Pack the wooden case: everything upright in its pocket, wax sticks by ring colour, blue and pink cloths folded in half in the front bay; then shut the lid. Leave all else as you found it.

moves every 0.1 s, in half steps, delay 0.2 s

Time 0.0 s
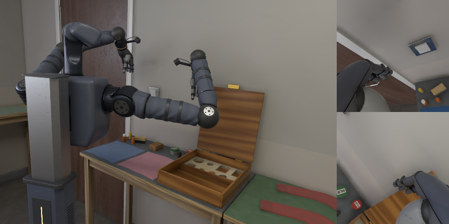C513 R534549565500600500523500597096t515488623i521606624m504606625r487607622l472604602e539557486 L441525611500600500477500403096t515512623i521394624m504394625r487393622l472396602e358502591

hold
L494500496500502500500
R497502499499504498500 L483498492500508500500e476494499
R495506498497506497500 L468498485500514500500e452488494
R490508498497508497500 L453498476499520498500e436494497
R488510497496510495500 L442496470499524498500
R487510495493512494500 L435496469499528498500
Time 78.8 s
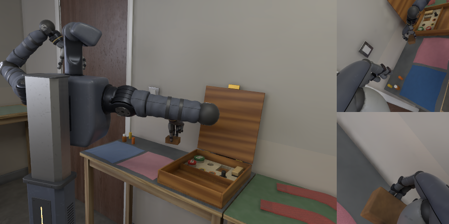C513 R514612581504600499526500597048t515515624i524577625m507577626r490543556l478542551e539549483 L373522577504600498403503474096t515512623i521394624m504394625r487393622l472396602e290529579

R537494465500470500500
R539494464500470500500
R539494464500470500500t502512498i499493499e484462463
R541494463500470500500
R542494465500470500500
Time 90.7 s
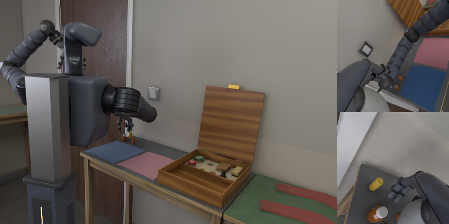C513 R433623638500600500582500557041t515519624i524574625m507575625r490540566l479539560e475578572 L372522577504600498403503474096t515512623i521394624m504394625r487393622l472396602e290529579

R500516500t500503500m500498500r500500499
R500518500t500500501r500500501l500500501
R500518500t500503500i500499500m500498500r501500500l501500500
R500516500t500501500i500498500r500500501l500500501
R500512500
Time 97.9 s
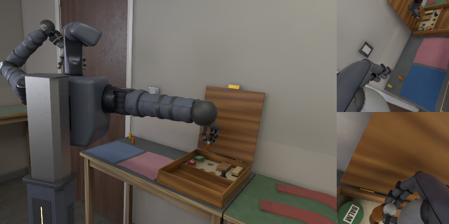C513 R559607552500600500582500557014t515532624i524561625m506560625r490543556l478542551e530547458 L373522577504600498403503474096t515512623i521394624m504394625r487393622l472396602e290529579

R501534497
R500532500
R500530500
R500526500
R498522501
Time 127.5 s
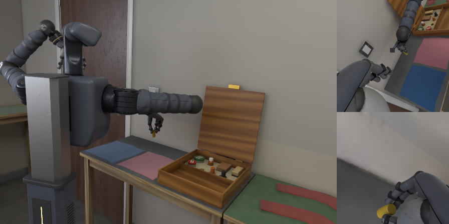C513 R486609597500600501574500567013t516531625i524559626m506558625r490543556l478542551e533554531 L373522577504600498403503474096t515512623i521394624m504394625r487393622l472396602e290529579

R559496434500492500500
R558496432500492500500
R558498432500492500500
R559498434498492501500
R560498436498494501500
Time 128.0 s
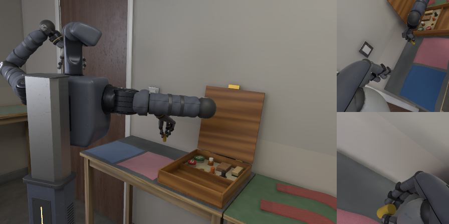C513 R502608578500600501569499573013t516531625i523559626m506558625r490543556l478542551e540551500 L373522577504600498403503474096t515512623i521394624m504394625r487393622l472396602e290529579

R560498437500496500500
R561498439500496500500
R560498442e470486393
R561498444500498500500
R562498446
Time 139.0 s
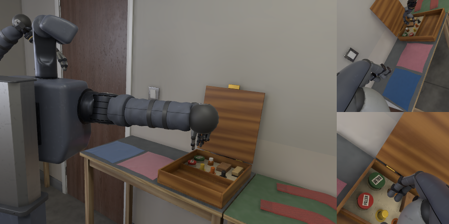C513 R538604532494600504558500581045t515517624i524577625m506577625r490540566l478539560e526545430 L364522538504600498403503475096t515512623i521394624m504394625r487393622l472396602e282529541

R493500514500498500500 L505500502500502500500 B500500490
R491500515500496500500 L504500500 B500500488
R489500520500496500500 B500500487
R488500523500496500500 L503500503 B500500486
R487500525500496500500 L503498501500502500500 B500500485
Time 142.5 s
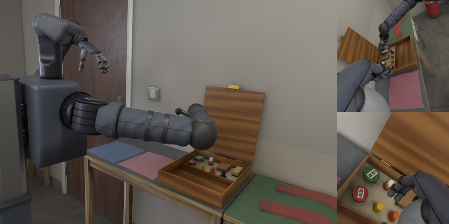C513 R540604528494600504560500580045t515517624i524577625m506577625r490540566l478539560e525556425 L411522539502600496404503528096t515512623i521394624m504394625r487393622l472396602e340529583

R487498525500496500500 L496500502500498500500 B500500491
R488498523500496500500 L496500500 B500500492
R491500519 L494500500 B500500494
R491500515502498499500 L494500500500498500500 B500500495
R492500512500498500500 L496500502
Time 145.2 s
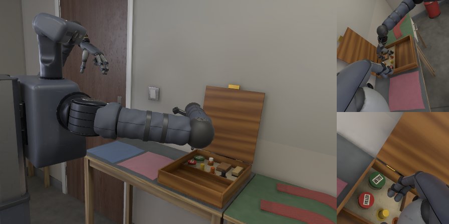C513 R535604533494600504558500581046t515517624i524577625m506578625r490540566l478539560e524557431 L411524541502600496403503526096t515511623i524395624m506395625r490460567l479461560e339532584

R431500531501502502500t500498500i500501500m500501500 L490564552497472499500t500498501
R429500532503502501500i500501500m500501500 L492568553497470499500t500495501
R429500532503500501500i500502500m500501500e494498542 L492568553498470501500t500497501i500498499
R431500531502500504500t500499500m500501500 L492568553498470501500t500498500i500502499m500504500
R431498531t500499500m500502500 L491568556497470499500t500498500m500505500
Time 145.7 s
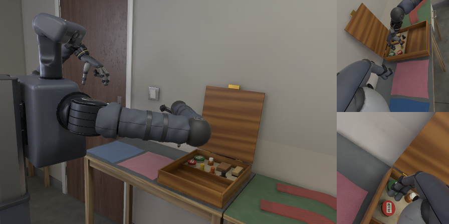C513 R518604542492600506559500581049t515515624i524579625m506579625r490540566l478539560e523558440 L410541554504600494400504501093t515506625i523399626m506397625r490460566l479461559e321542578

R431500531501502502500t500498500 L491570556497470499500i501499499m500505500
R431502531i500501500 L490570554498470501500t500497500i501497498m500504500
R432504533503500501500 L490568554498472501500i501496498
R433506533503500503500t500499500i500501500m500501500e482502549 L492568553499472498500t500499500i500494498m500501500
R435506532e478504551 L492568553499470498500t500490501i500498499m500505500r500499499l500500499
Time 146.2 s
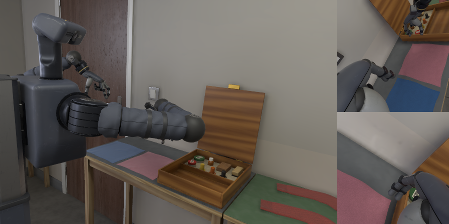C513 R498604551491599507560500580053t515513624i524580625m506581625r490540566l478539560e519560454 L407560570505600492404503473084t515503625i524405627m506403625r490460566l479461559e307545568

R436506534e474508552 L492568553497470499500t500496500i500496498r500499500l500501500
R436510534e474508550 L491568556497470499500i500503498
R438512533e470508552 L491568556498470501500t499500499m501503500r500500501
R439512535e467508551 L492568553498470501500i500503498
R441514534e465508550 L492568553498470501500t500496500i500495499m500503500l501499500
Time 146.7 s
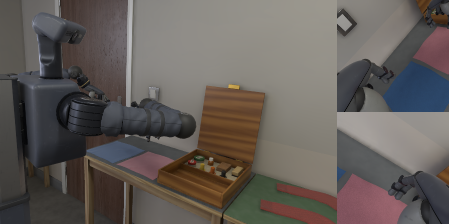C513 R481607560489599508560500580054t515512624i524581625m506582625r490540566l478539560e512561468 L405580585508599491415502447075t515498625i523407627m506408625r490459566l478461559e302545563

R442514531e465510545 L493568551500472500500t500499500i501497500m500501500
R442514531e462510544 L495568545499476498500t500496500i500502500m500502500
R442514533e457512547 L497566540499480498500t500488500i500510501m500506500r500500498l500500498
R442516533e457510542 L500564537500484500500t500497500i500503500m500503500r500500499l500501500
R446522532501500502500e459510537 L502564530500488500500i500503500m500502500r500501500l500500501
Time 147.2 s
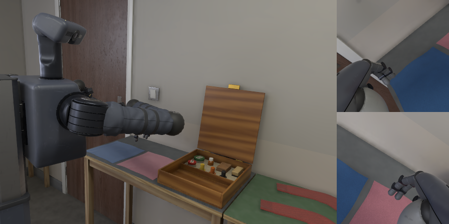C513 R464610570489599508560500580054t515512624i524581625m506582625r490540566l478539560e501564481 L404599599510599491431501427069t515494624i524407626m506412625r490460566l479461559e304546565

R451526527 L504562524500490500500t500503500i500502499m500501500r500500501l500500501
R461536521 L505560522500492500500
R472542516 L506556519500494500500t500499500i500504500m500502500
R482544510 L506554515t500497500i500501500m500502500
R491546504 L507552512t500500499i500501500m500501500
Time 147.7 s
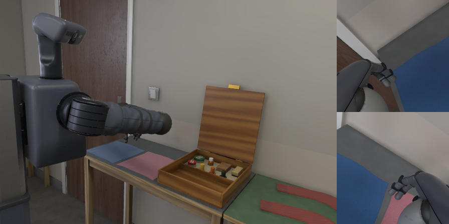C513 R451618577489599508560500580054t515512624i524581625m506582625r490540566l478539560e491569489 L404616606511599491439500421061t515491625i523414625m506416625r490460566l479461560e309550569

R496544502 L507552510t500498500i500502500m500502500
R498542501 L507550510t500491499i500506500m500505499r500500498l500500498
R502538499 L506542508t500499500i501500500m500501500r499500500l501500500
R501530497 L505532507t500501500i500501500r500500501l500500501
R499516498 L503516503r500500501l500500501
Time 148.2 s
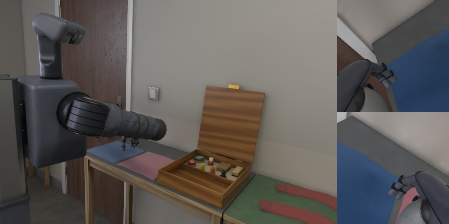C513 R449630579489599508560500580054t515512624i524581625m506582625r490540566l478539560e488575489 L406630610511599491440500420051t515485624i523418625m506420625r490460565l478461559e314554573

R500506500 Li500501500
L500500500
hold
hold
R500502500 L500502500
R499506498 L501506497
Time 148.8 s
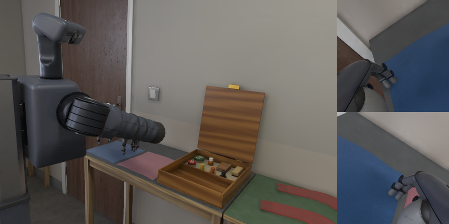C513 R449634579489599508560500580054t515512624i524581625m506582625r490540566l478539560e487577489 L407634610511599492440500420055t515488624i524418625m506418625r490460566l478461560e315555574

R499508498 L501508497
R500510500 L501510497
R502510499 L500510500
R499510498 L500508500
R499510498 L499508498
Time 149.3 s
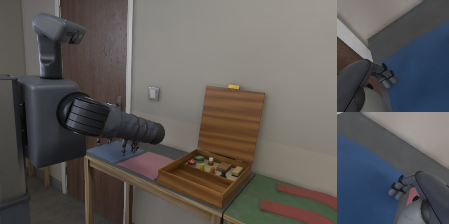C513 R449636578489599508560500580054t515512624i524581625m506582625r490540566l478539560e487578489 L407636610511599492440500420055t515488624i524418625m506418625r490460566l478461560e316556574

R500510500e494518496 L501510497
R502508499e493522494 L501510497
R502508499e493520494 L500508500
Re496514495 L500506500
R499506498
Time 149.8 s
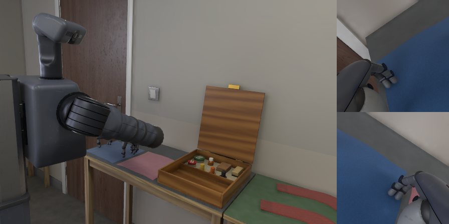C513 R449638578489599509560500580054t515512624i524581625m507581625r490540566l478539560e486582488 L407638610511599492440500420055t515488624i524418625m506419625r490460566l478461560e316557574

hold
Rm499500501
Rt500501500i500499500m499499501 Lt500498500i500502500m500501500
Rt500505500i499498500 Lt500495500m500502500
Rt501510499i499495500m500496500r500501498l501501498 Lt501488499i499505499m500505499r500500497l501500498
Rt501515498i499493499m500493499r500500497 Lt501483498i499508499m500508499
Ri500493499m500492499l501500497 Lm500508499r500500497l501499497
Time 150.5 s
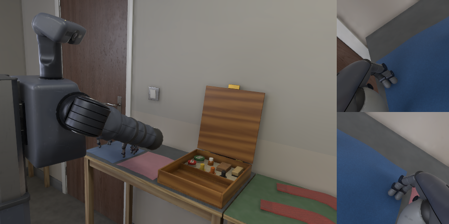C513 R449638578489599509560499580051t515515624i524580625m506581625r490540566l478539560e486583487 L407639610512599492440501420051t515486624i524420625m507419625r490460566l478461560e316557574

Rt499494501i501502501m500497501r500500502l500500501 Li500505500m500507500r500500497
Rt499492501i501502501m500496501r500500502 Lt500498500i500503500m500506500l500500498
Rm499495501l500500502 Lt500502501r500500499
Rr500500501 Lt499507501i501498500m500501500r500500502l500500501
R499506498m499494500 Lt499510502i501496501m500498501l500500502
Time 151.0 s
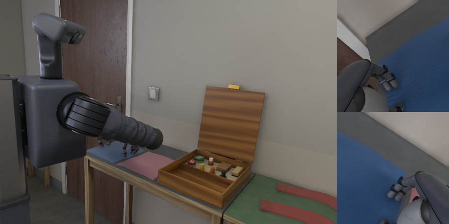C513 R449638579489599509560499580044t515519624i524576626m507579625r490540565l479539559e486583487 L407639610511599492440501420028t516471623i523428625m507426624r490460561l479460556e316557574

Rm499493500 Lt499510501r500500502
Lm499497501r500500502l500500502
Rm500493500 Lt500506500i500499500r500500502
Rm500492499 Lt500504500m499497501r500500502
Rt500501501i500498500m500494499 Lt500501500i500502500m500499501l501501501
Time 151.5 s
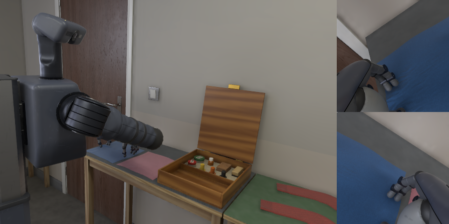C513 R450638579489599510560499580044t515518624i524576626m506578626r490540566l479539559e486582487 L407639610511599492440501420041t515481624i524425625m506426625r490460564l478460558e316557574

Rt501503500i499497500m500496499 Lt500495500m500501500
Rt500500501i500499500m500499500 Lt501488499i499505500m500504500r500499498l500500499
Rt500501500m500497500 Lt501482497i499507499m500507499r500500497l500500497
Rt500501500i500498500 Lt501485497i499507499m500508499r500500497l501500497
Rt500506499i500496499m499497499 Lt499506501i501499500m500501500r500500499l501500500
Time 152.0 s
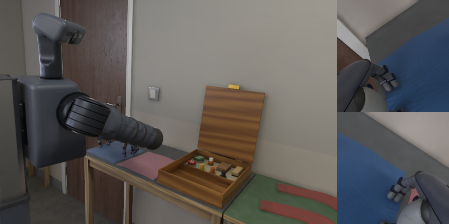C513 R450638579489599509560499580041t515519625i524574626m507577625r490540566l479539559e486583487 L407639610511599492439501420029t516472623i523429625m506427625r490460564l479461558e316557574

Rt501514497i499492498m499492498r500500498l500500498 Lm500498501r500500502l500500502
Rt502522495i499490498m499488497r500500497
Rt501516496m500490498l501500497 Lt500503501i500500501m500499501r500500502l500500502
Rt499491502i501504501m500499501r500500502l500500502 Lt500498500i500501500
Rm500502502r500500502l500500502 Lt501492499i499504499m500502500r500499499l500500499
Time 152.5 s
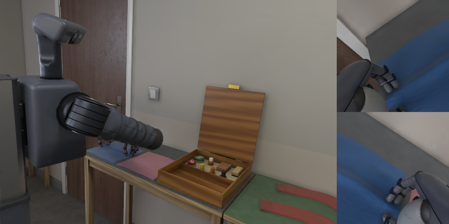C513 R449639578489599509560500580012t516539621i523563623m506568623r490540563l479539557e486583487 L407639610511599492440500420032t515476624i524429625m506429624r490460565l479461559e316557574

Rm500503503 Lt501490499i499505499m500503500r500500497l501500497
Rt500497501i500501501r500500501
Rt500504500m500501501 Lt501490497i500505499m500507498r500500497l501499497
Rt501511498i499496499m500498499r500500498l500500498 Lt499507501i501498500m500502500r500500502l500500502
Rt501515497i499493499m500495499r500500497l501500497 Li501497501m500501501
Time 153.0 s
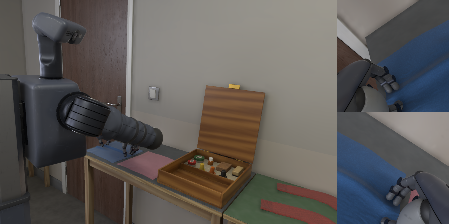C513 R449638578489599509560500580028t515526624i524570625m506568624r490540566l479539559e486583487 L407639610511599492440501420017t516465623i523435625m507431624r490460562l479461556e316557574

Rt500498501i500499500m500501501r500500501l500500501 Lt499508502i500498501r500500504l500500503
Rt499496501m500501501r500500502 Lt500498500m500499501
Rt499491502i501501501m500499501l500500502 Lt501490498i499505499m499503499r500500498l500500499
Lt501485496i499507498m499506498l500500497
Rt500499500i500499500m500500501 Lr500500497
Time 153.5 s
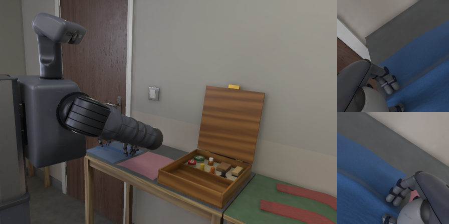C513 R449638578489599509560500580022t515530624i524567625m506568624r490540566l478539559e486583487 L407639610511599492440500420020t515468623i523434625m506433625r491460566l479461559e316557574

Rt500502500i500498500 Lt501487495i499507498m500508497r500500497l501499497
Rt501511497i499495498m500497499r500500498l500500499 Lt499512504i501497502m501499502r499500503l500500503
Rt502518495i499491498m500493498r500500497l501500497 Lt499507503i501498501m500498501r499500503l500500503
Rt502518494i499491497m500492497 Lt500499500i500502500m500502500r500499500l500500501
Rt499494502i501501501m500498501r500500502l500500501 Lt501488496i499506498m500504499r500500497l501500497
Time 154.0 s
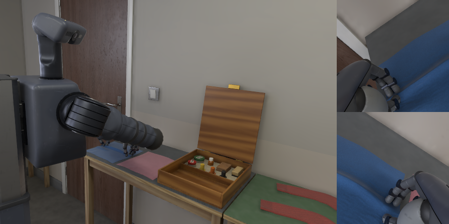C513 R449638578489599509560500580011t516538622i523561624m506565624r490540564l479539558e486583487 L407639610511599492440500420011t515464623i523438625m506438623r490460565l479461558e316557574

Rt499490504m500502502 Lt501490497r500500497
Rt500500501i500499500m500498500r499500500l500500501 Lt500496499i500502499m500502500r500500497l501500498
Rt501514495i499493498m500494498r500500497l501500497 Lt500499500i500501500r500500497l500500498
Rt500498501i500501501m500502502r500500499l501500500 Lt501493498i500505499m500504499l500500498
Ri500502502m500499502r500500502l500500502 Lr500499497l500500498
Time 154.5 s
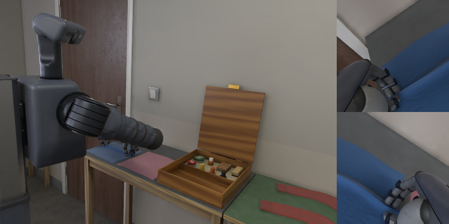C513 R449639578489599509560500580004t516541622i523558624m507562623r490540564l479539558e486583487 L407639610511599492440500420000t516456621i523441624m506441623r490460561l479460555e316557574

Rt500499501i500501501m500501501r500500502l500500502 Lt501494498l500499498
Rt501510497i499495498m500497499r500501498l500501498 Lr500499498
Rt500499501i500499500m500501501r500500499l500500499 Lt501490496i499507498m499507498r500499498l500499499
Ri500500501m500498502r500500501l500500501 Ll500499499
Lr499499499l500499499
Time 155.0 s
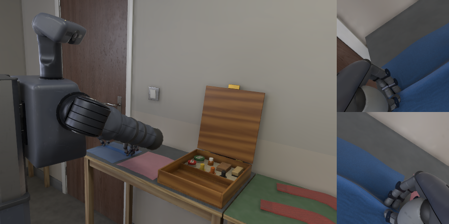C513 R449639578489599509560500580004t516541623i523558625m507561624r490540564l479540557e486583487 L407639610511599492440500420000t516456621i523442624m506441623r490459557l478459552e316557574

Rt500501500i500499500m500501501 Lt501489496r499499499
Rt501514496i499493498m499496498r500500499l500500499 Lt502482492i498510496m500509496
Rt500503500i500496500m500495501r500500501l500500501 Lt502482491i498511496m500510495r500499499
Rt499503501i501495500m500497501 Lt502481491
Rt499497501i500495500m500502501r500500501l500500501
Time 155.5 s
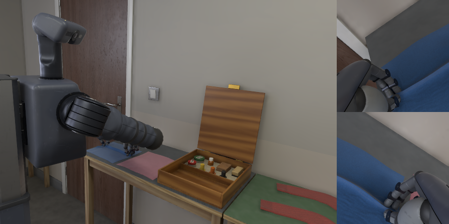C513 R449638579489599509560500580002t516541624i523556626m506560625r490540565l479539559e486583487 L407639610511599492440500420000t516455621i523442624m506442624r490458556l478458551e316557574

Ri500493500 Li498512496
Ri500493499
Rt501506499i499496499m500499500 Lm499511496
Rt502517494i497493497m500494498r500500498l501500498 Lm499511495
Rt503527489i496488495m499490496r500500497l501500497 Li498513495
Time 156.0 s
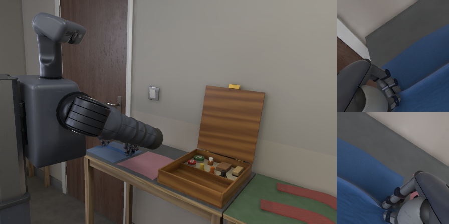C513 R449638578489599509560500580003t515537625i525551626m506560625r490540566l478539560e486583487 L407639610511599492440500420000t517455622i524442625m507442624r490457556l478458551e316557574

Rt504531486i496484493m499487494 Lt502480490m499511495
Rt504528487r500500497l501500497
Ri493486493r500500497
Rt503526487i491486494l500500498
Rr500500497l500500498
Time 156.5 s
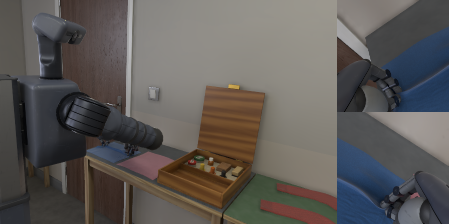C513 R449638578489599509560500580000t515545623i528551626m506556623r491540562l479539556e486583487 L407639610511599492440500420000t517456622i525442625m507443624r490457556l478458551e316557574

Ri497483493l500500498
Rm500489495r500500497l500501498
Rl500501498
Rr499501498
Rl500501499
R506502498l500501499 L500498500
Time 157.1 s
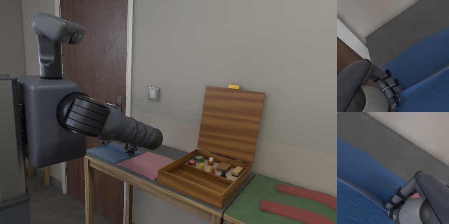C513 R449638578488599509560500580000t510545623i519553626m504556624r490540558l479540552e485583487 L407639610511599492440500420000t517456622i525442625m507443624r490457556l478458551e316557574

R506496498r500501499 L500494500
R506492500l500501499 L500488500
R504488500r500502499 L500486500
R502486499 L500486500i496513495m499508496
R502486499 L498486501
R502486499 L498486501
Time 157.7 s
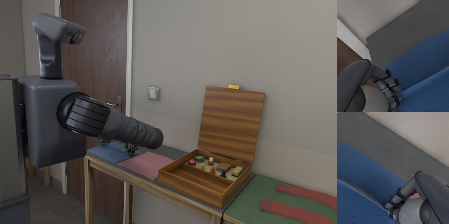C513 R449636578488599509560500580000t510545623i518554626m504557624r490542556l478542551e486582487 L407636610511599492440500420000t518455621i525442625m506446623r490457556l478458551e316556574

R500486500 L501486502
R502488499 L501486502
R502488499 L500488500
R502492499 L500492500
hold
